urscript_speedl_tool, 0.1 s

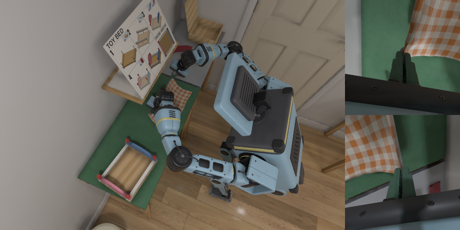R 69 1070 909, -36 92 15, -85 -39 36, 2. L -55 1068 638, -35 92 16, 85 39 -36, 3. Base. Camera 1965, 5 86 50, 100 -6 0

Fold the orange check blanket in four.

speedl(in_tool([-0.004, -0.020, 0.012, 0.00, 0.00, 0.00]), a=5) # right
rq_move(253) # right
speedl(in_tool([0.000, 0.019, 0.016, 0.00, 0.00, 0.00]), a=5) # left
rq_move(245) # left
set_base([0.000, 0.000, 0.00])
